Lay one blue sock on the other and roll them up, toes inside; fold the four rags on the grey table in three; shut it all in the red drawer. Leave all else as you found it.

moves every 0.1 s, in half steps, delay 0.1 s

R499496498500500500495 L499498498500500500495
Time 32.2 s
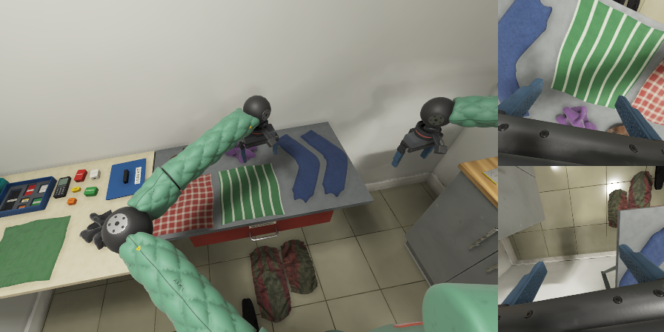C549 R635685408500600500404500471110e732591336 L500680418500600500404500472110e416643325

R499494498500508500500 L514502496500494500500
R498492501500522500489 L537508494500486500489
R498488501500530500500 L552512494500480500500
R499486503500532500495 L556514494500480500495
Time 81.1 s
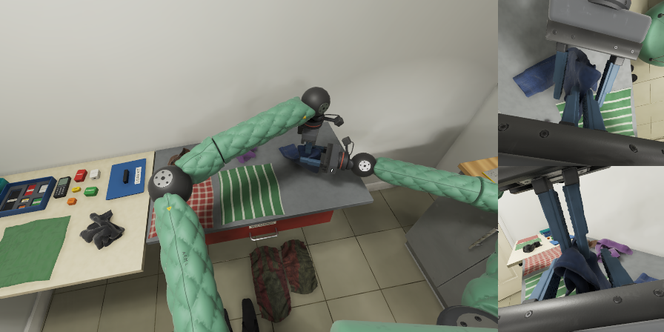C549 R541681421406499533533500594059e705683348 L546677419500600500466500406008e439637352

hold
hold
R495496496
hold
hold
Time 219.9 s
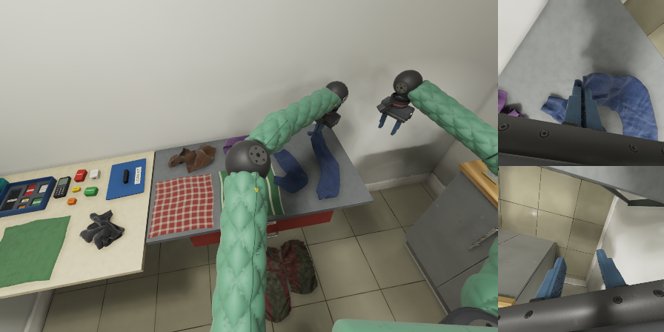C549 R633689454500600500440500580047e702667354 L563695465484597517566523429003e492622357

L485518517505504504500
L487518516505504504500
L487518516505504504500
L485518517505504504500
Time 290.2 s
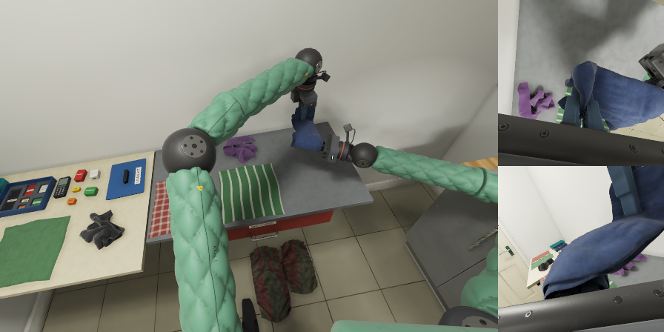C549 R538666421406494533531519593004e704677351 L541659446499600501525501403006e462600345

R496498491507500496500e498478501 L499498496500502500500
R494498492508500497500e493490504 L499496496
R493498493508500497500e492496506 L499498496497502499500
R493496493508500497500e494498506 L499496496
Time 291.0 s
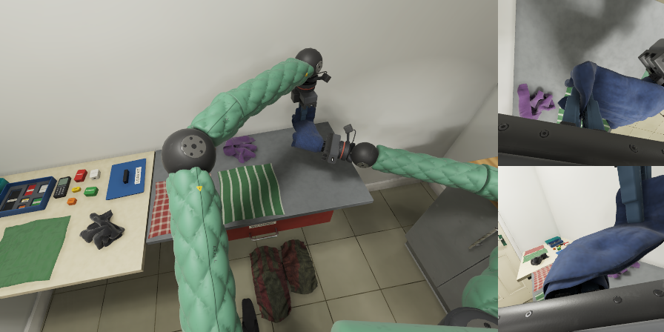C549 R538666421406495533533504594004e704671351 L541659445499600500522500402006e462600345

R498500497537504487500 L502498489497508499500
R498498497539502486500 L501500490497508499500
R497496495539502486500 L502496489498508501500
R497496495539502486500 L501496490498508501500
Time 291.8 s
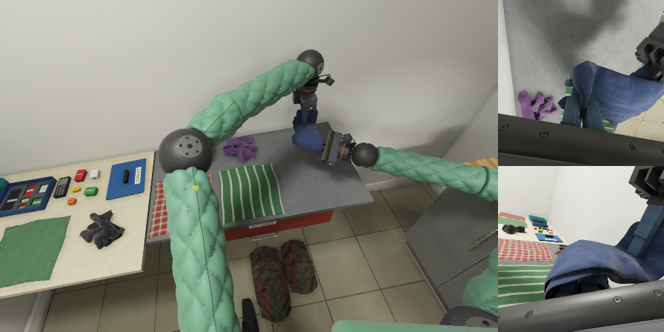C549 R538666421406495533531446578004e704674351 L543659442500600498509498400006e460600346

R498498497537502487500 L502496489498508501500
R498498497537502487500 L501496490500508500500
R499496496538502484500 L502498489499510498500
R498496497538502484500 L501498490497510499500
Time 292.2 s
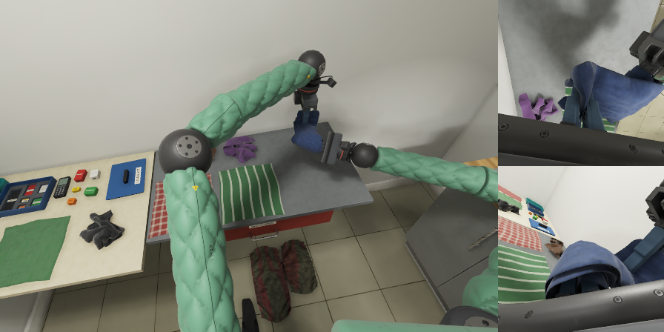C549 R538666422406495533525423559004e704674351 L543659440500600497503497400006e460601346

R498496497539502486500 L501498490498508501500
R498498497537502487500 L503496491498508501500
R501498497537502487500 L502496489497510499500
R499498496539502486500 L501498490499510498500
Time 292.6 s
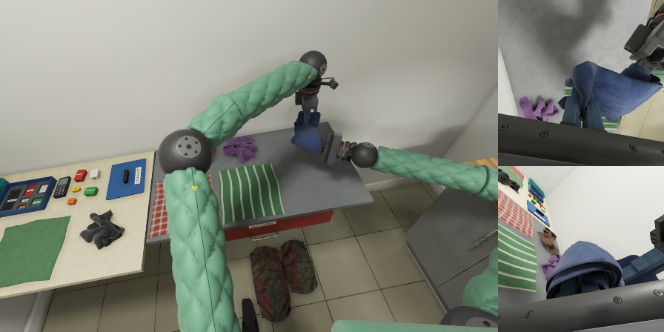C549 R538666421406495534517408534004e704673351 L544659439499600495496495400006e460601346

R498498497539502486500 L501498490499508498500
R496496498537502487500 L501496490497508499500
R499496498537502487500 L501496490498510501500
R501496497534502487500 L502498492500508500500
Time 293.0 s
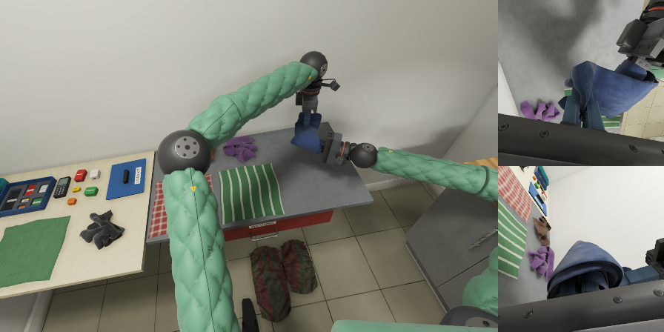C549 R538666422406495534508401506004e704673351 L544660437499600493489493401006e459602346

R499496496519500492500
hold
R496496498502500499500 L498496497
hold
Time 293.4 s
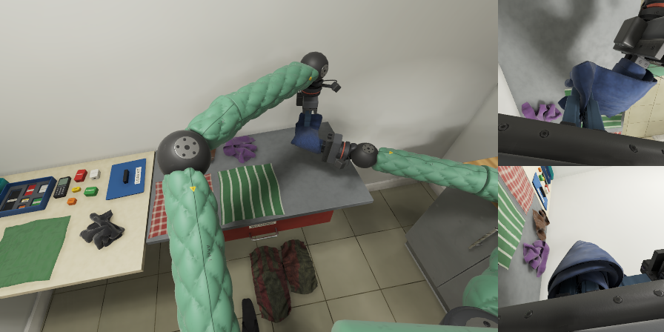C549 R539666421406495534503400495004e704673351 L545660436499600493487493401006e459602346

hold
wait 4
R498496497516500494500 L498500494497504499500
R498496497531502489500 L499502491496506501500
R498496497537502487500 L499504491496506501500
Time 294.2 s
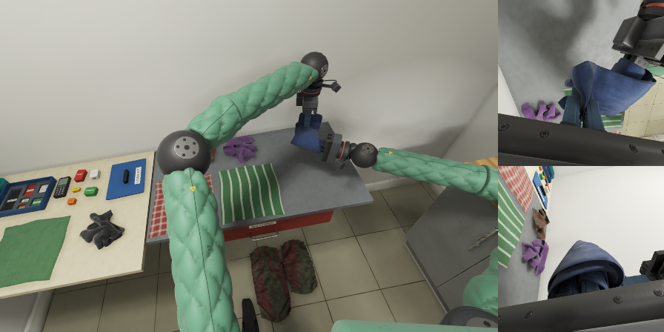C549 R538666422406495534502401490004e704672351 L545660436499600492486492401006e459602346

R499496496539502486500 L498502489496506501500
R498496497537502487500 L498502489494506502500
R498496497537502487500 L498502489494506502500
R498496497536502486500 L499504491496506501500
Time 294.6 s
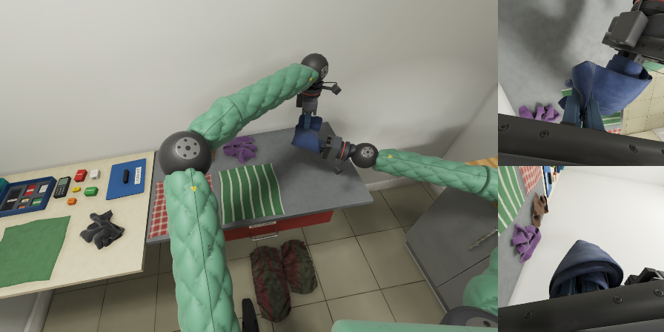C549 R539666422406494534492408462004e704673351 L545661434497599488482488402006e459603347

R497494495538502484500 L499502491496506501500
R495494496539502486500 L498502489494506499500
R495494496536500488500 L498502489496504501500
R494496494522500493500
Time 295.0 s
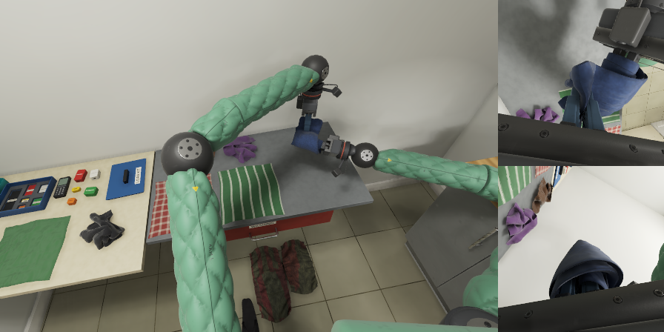C549 R539666422406495534482423438004e704672351 L545662433497599484478484404006e459605348

R497496495 L501498497500502500500
hold
hold
R494494494509500496500 L498496501
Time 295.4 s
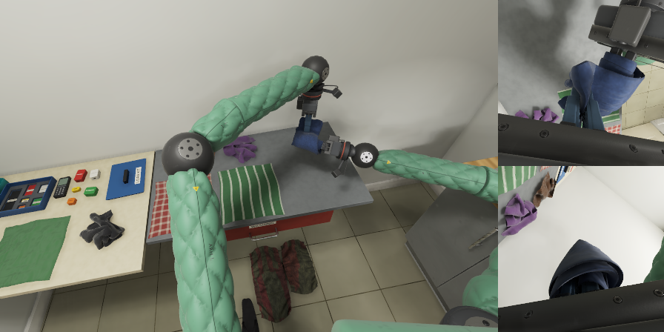C549 R539666422406495533480430432004e704674351 L545663432496599483476483404006e460605348

R493494493519500492500 L498494504500500500508
R493494493523502492500 L499494506
R493492493523502492500 L501494504500500500514
R493492493523500492500 L501492504
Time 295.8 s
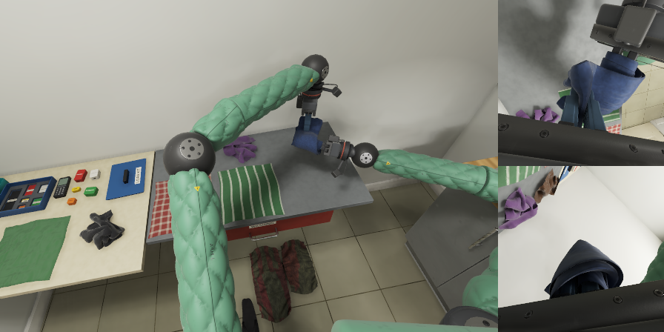C549 R539666422406495533477438425004e704673351 L545662433496598483477482404014e461605348

R493494493523500492500 L498492504500500500507
R494498494523502492500 L499492506
R493496493523502492500e489544505 L501492504500500500507
R493494493523502492500e486560504 L499492503
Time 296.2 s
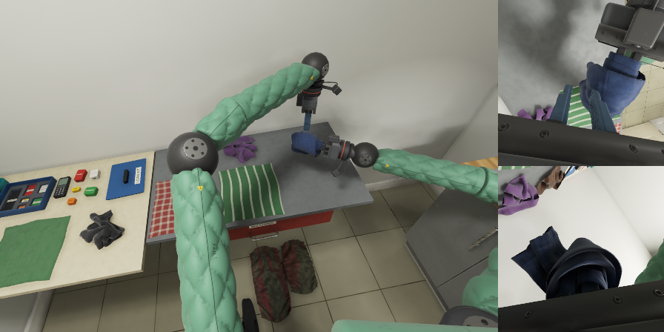C549 R539666421406495533473454415004e704675351 L545661435496598483477482404027e462606349

R494496494522502493500e488554503 L499494503
Re491534504 L498494501
L499496498
R492494491502500499500
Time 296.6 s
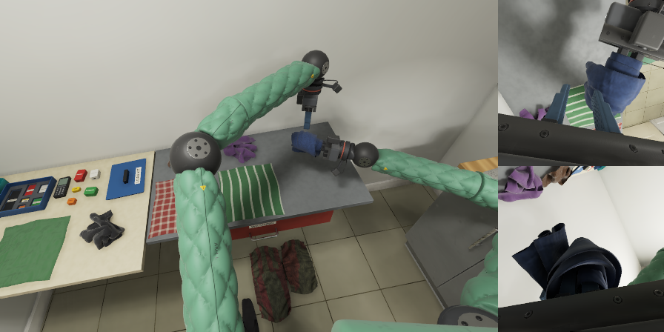C549 R539666422406495533471467410004e703683350 L545660436496598483477482404034e464606349

hold
hold
hold
hold
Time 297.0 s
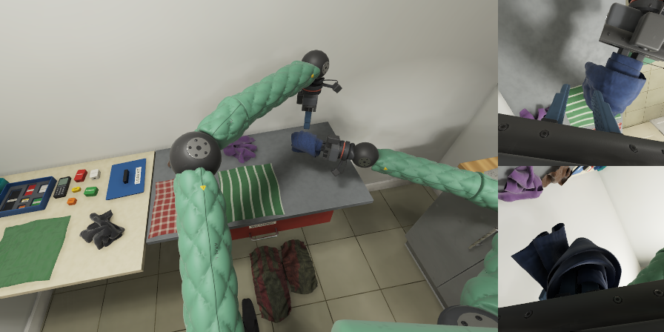C549 R538666421406495533471468410004e703683350 L545660436496598483477482404034e464606349

R494496494
R495496496e492526503
Re492524503
hold
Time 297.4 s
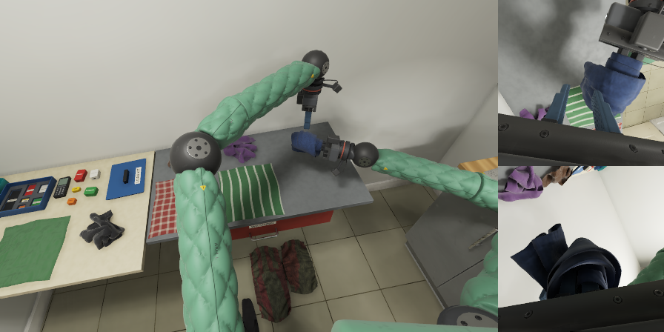C549 R539666422406495533471468410004e703684350 L545660436496598483477482404034e464606349

hold
R494496492
L498496497502500499504
R493496493504502499500e488532503
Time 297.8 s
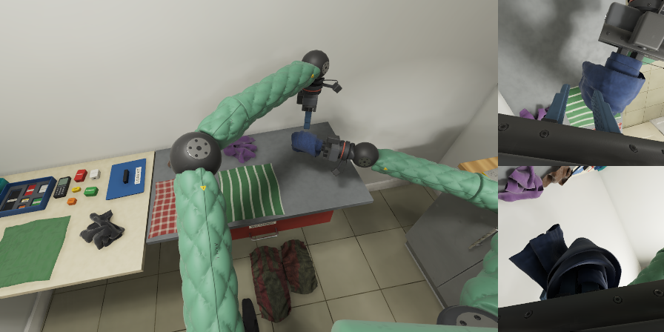C549 R539666421406495533471468410004e703685350 L545660436496598483477482404034e464606349

R491496494508502497500e486540504 L498494497
R494496494509502496500e489538502
R490494492509500496500e491506508 L496496498
R489494491508500497500e502456511 L496494498
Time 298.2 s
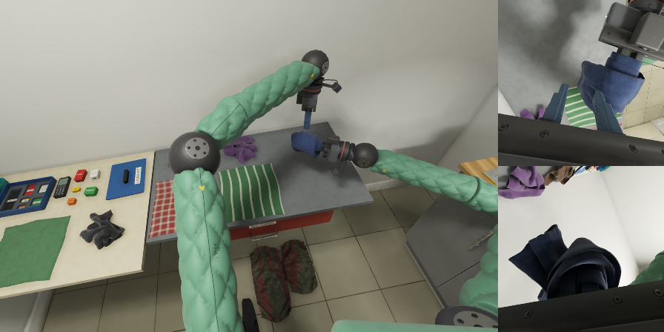C549 R539666421406495533469472409004e702690350 L545660436496598483477483404038e463606349

R492494491508502497500e507432510 L496492498502500499500
R494496492509502496500e507434510
R496498493509500496500e503438508 L498494497
R496498493508500497500e499442510 L498496497
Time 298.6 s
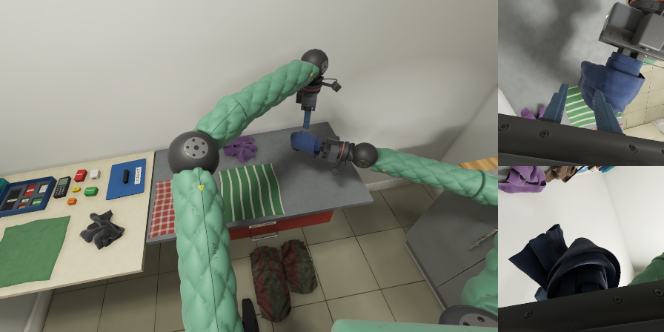C549 R538666421406494533469479407004e704678351 L544659436496599484477483404038e463605349

R496498493511500495500e498452508 L496492498503502501505
R496498493525502491500e496480505 L494488499504502499500
R497496495536502486500e496506505 L493484497503502498509e510512508
R497496495540504485500 L492482498503502498500e508504504
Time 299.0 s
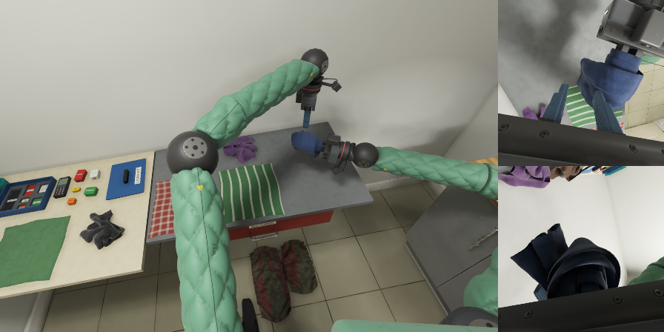C549 R539666422406495533468491406004e705670351 L544658436496599485476485404043e462605348

R495498496540504485500e494512506 L492484498504502499505
R495498496542502487500 L492484498504502499500
R497496495540502488500 L493486497504502499504
R497496495540502485500 L492484498504502499500
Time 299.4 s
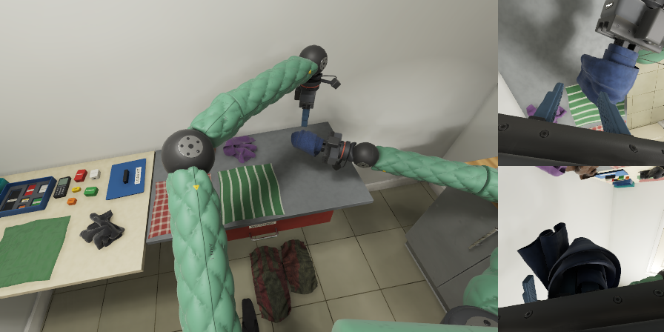C549 R539666422406495533466523409004e704672351 L543655437497599488474488404052e460602347

R497498495540502485500 L494482499504502499505
R498496497540504485500 L494482499505502497500
R498498497540504485500 L493484497505502497504
R498496497539502486500 L492484498504502499500
